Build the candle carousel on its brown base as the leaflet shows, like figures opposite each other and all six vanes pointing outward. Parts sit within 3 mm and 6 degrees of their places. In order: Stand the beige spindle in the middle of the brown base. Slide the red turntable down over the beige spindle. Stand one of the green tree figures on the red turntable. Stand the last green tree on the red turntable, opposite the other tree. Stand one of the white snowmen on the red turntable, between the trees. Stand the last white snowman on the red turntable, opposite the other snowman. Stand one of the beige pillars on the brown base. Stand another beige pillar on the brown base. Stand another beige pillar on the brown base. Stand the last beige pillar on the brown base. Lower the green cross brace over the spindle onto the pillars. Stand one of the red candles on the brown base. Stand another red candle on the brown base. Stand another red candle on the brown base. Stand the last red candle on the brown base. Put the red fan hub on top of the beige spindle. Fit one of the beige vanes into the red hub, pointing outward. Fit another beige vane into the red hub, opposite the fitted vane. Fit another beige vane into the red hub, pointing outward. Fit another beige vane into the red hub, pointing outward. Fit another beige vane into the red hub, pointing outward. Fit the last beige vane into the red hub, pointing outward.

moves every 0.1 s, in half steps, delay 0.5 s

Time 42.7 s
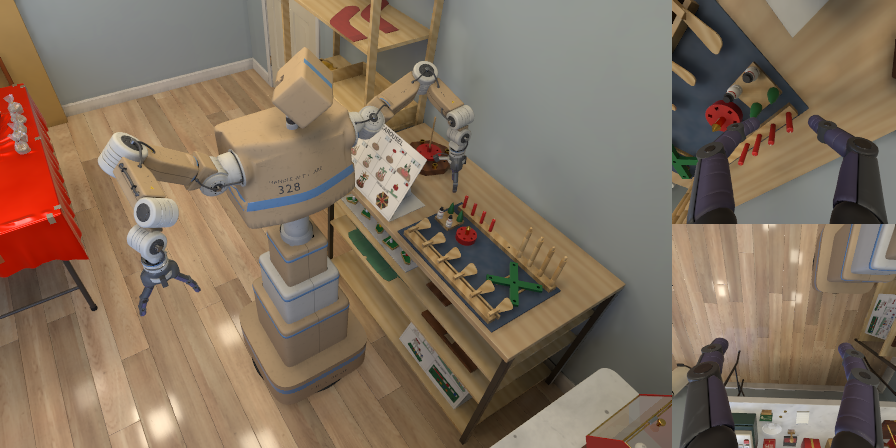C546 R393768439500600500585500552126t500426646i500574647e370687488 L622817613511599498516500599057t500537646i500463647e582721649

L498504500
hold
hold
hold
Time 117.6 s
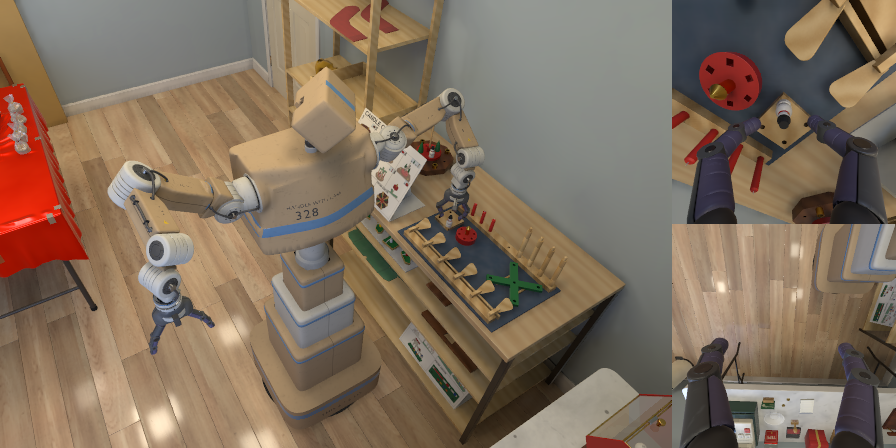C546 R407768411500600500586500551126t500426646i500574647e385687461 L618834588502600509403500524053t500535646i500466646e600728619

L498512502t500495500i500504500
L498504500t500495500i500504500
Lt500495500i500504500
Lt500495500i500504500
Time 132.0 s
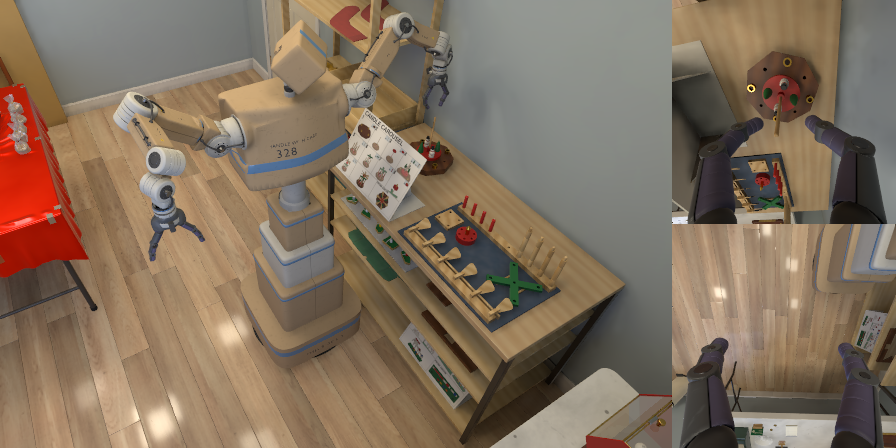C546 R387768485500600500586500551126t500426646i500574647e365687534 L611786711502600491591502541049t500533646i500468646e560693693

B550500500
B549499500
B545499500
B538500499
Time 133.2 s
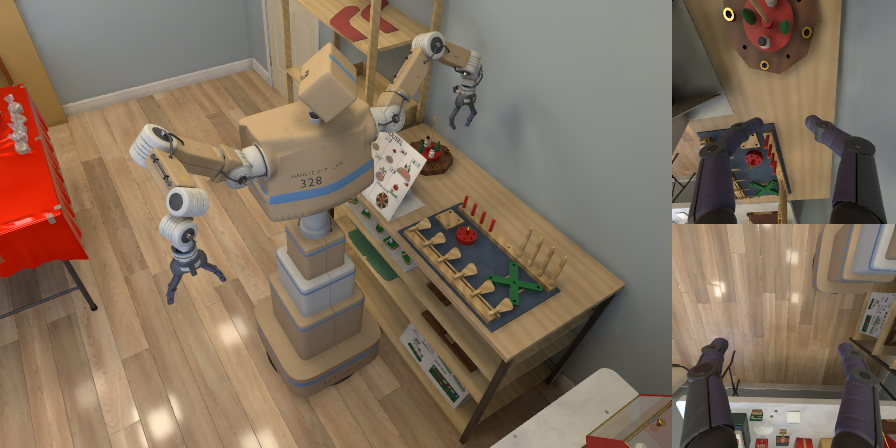C546 R410768447500600500586500551126t500426646i500574647e387687497 L634786673501600491591502541049t500533646i500468646e582693655

hold
hold
L506496492
L518494478498498498500
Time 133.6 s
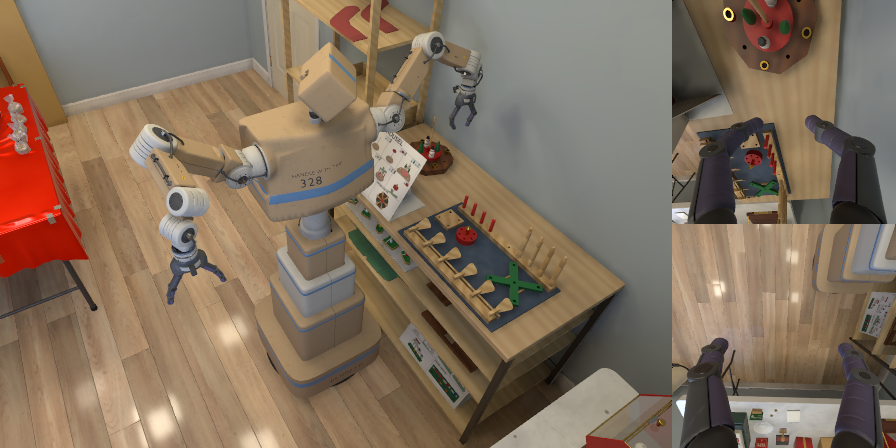C546 R409768448500600500586500551126t500426646i500574647e387687496 L633786674502600491591502541049t500533646i500468646e583693655

L535494457496494498500
L551496439494492496500
L567500421492492496500
L574502409490490494500
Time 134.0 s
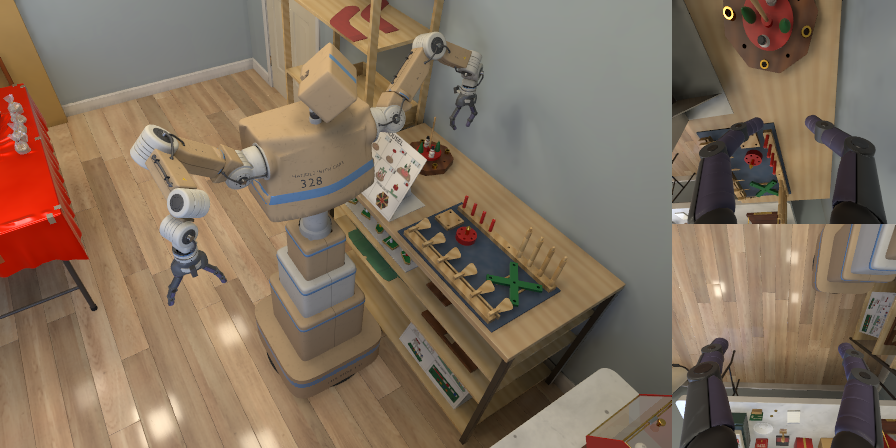C546 R410768447500600500586500551126t500426646i500574647e388687496 L634786673501600491591502541049t500533646i500468646e583693655

L574508401490490494500
L570510399490490492500
L568514395490490492500
L562516393490488492500
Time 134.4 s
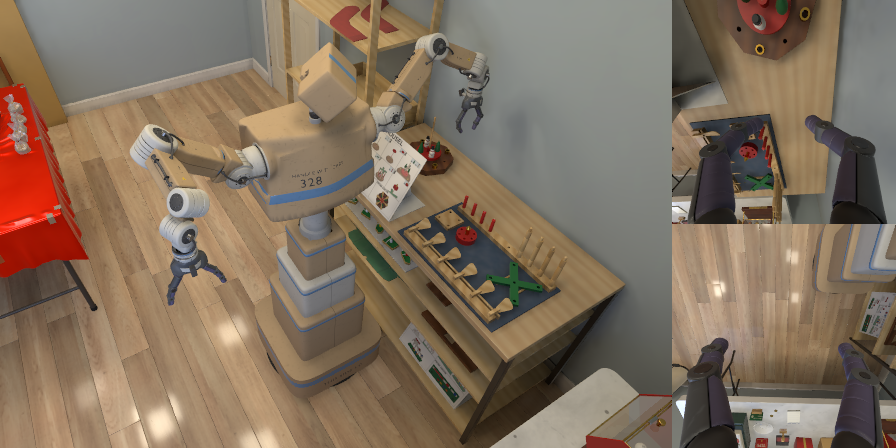C546 R410768447500600500586500551126t500426646i500574647e387687496 L640786665503599489590502544049t500533646i500468646e586694653

L554518393490488492500
L548522387490488490500
L540524387492490490500
L532526385492490492500
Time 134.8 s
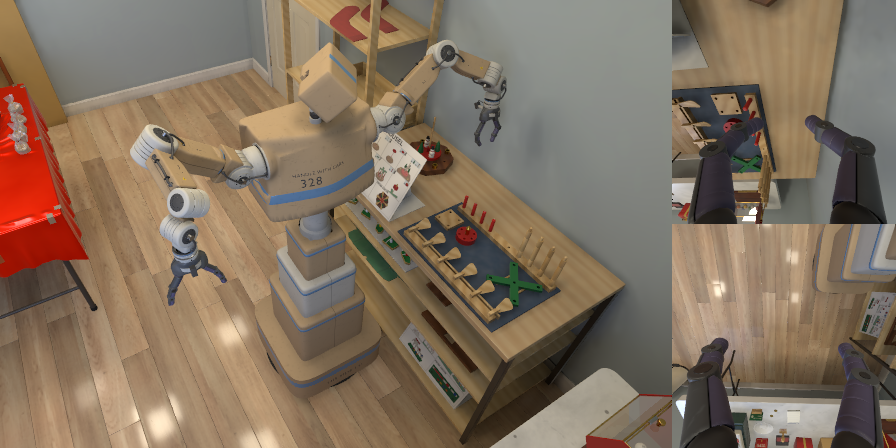C546 R410768447500600500586500551126t500426646i500574647e388687496 L656787645507598483587502549049t500533646i500468646e595699649

L524530382490490492500
L518532380490490490500
L510534380490490490500
L504536382492490490500
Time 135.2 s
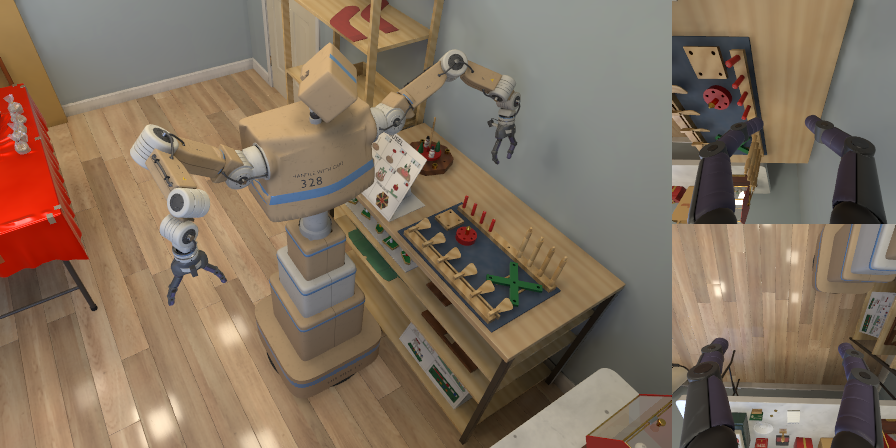C546 R410768447500600500586500551126t500426646i500574647e387687497 L668792623513597478583502556049t500533646i500468646e603705643

L500538382492490490500
L498540382492490490500
L494540386492492492500
L488540394492492492500
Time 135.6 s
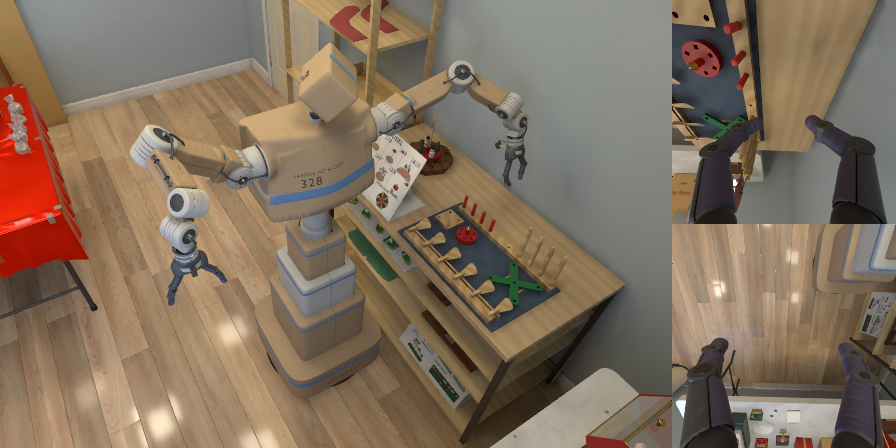C546 R410768447500600500586500551126t500426646i500574647e387687497 L674799598520594473578501562049t500533646i500468646e610713637

L489536410492494494500
L489530430494496494500
L491518460496498496500
L494510478
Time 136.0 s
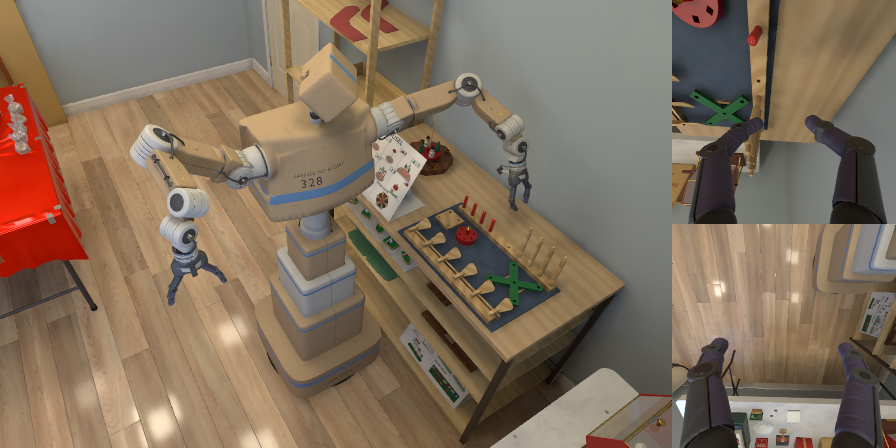C546 R410768447500600500586500551126t500426646i500574647e387687497 L676807574528591471573500568049t500533646i500468646e616718626

L496502492
L498500498
L498498500
hold
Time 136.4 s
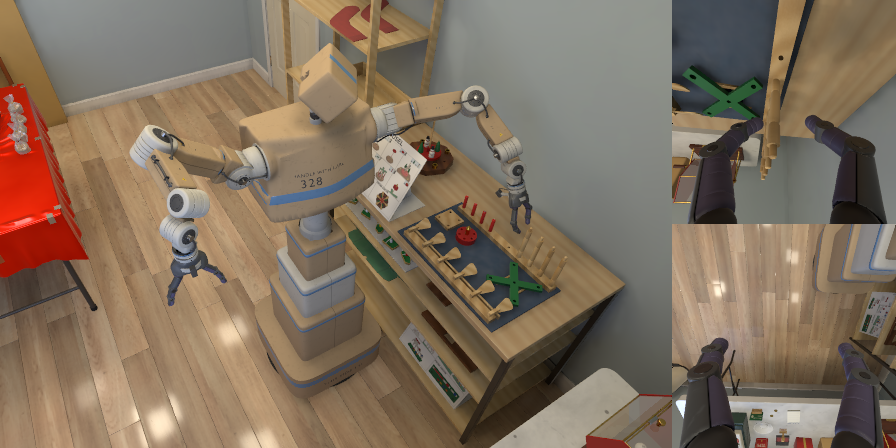C546 R410768447500600500586500551126t500426646i500574647e387687497 L675815555533589469570500572049t500533646i500468646e619721611

hold
hold
hold
L500502500t500495500i500504500
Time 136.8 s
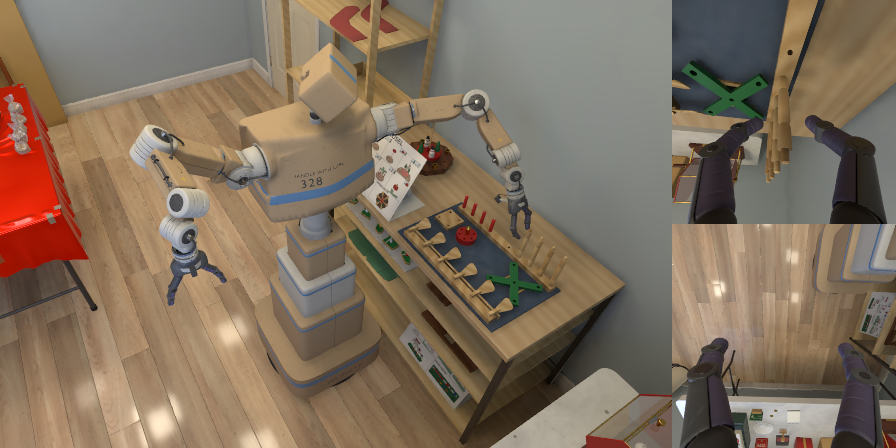C546 R410768447500600500586500551126t500426646i500574647e387687497 L674817552534589468569500572049t500533646i500468646e619721608

L502508496
L506518492i500504500
L510526490t500495500i500504500e501516464
L512530490i500504500e497504436
L508522492t500496500i500504500e488488410
L502504496t500496500i500504500e489486430
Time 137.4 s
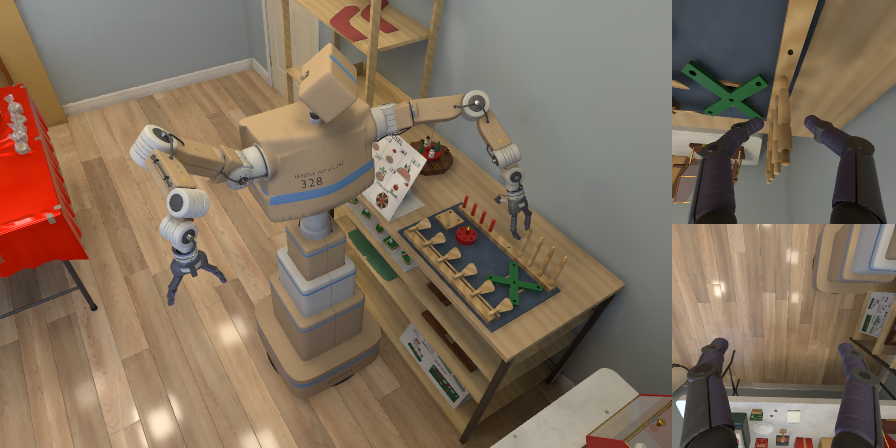C546 R410768447500600500586500551126t500426646i500574647e387687497 L674818552533589468569500572045t500531646i500469646e619722608

Lt500496500i500504500e491490468
L498494504t500496500i500504500
Lt500496500i500504500
Lt500496500i500504500
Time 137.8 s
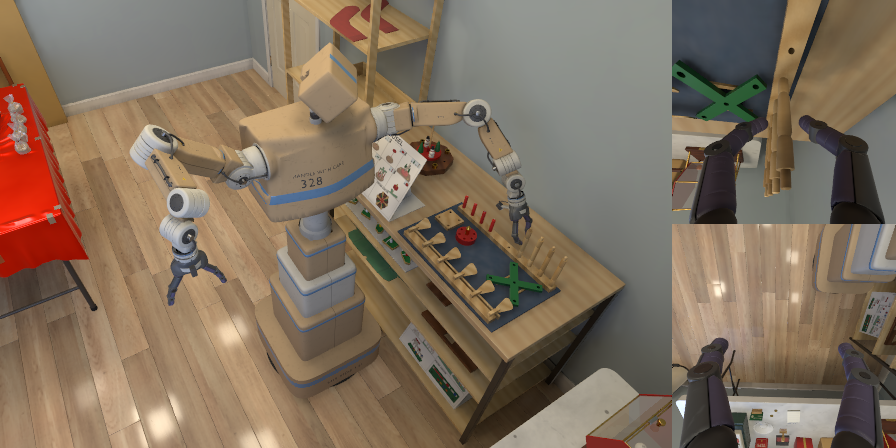C546 R410768447500600500586500551126t500426646i500574647e387686497 L677823549533589468569500572034t500525646i500474646e619724600

Lt500496500i500504500
Lt500496500i500504500
Lt500496500i500504500
Lt500496500i500504500
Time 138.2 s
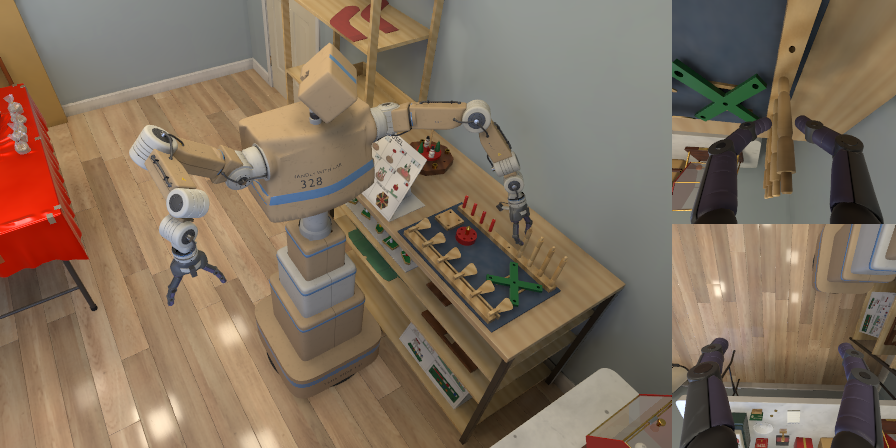C546 R410768447500600500586500551126t500426646i500574647e387687497 L677824549534588468569500572025t500520646i500479646e618721592

Lt500504500i500496500
Lt500518500i500485500
Lt500520499i500483499
Lt500511500i500490500
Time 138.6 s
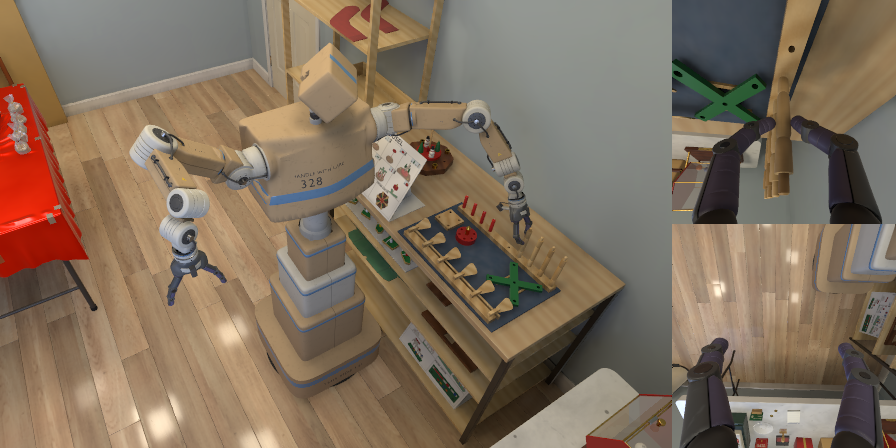C546 R410768447500600500586500551126t500426646i500574647e387687497 L677824549534589468570500572016t500516646i500483646e618721592

Lt500501500i500498500
hold
hold
hold
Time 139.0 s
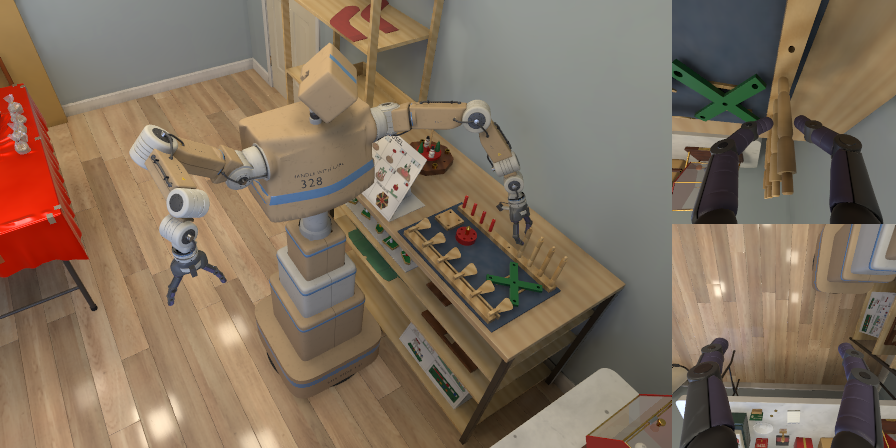C546 R410768447500600500586500551126t500426646i500574647e387687497 L677824549534588468570500572032t500525646i500476647e618721592

hold
hold
hold
L496496504 B502500500
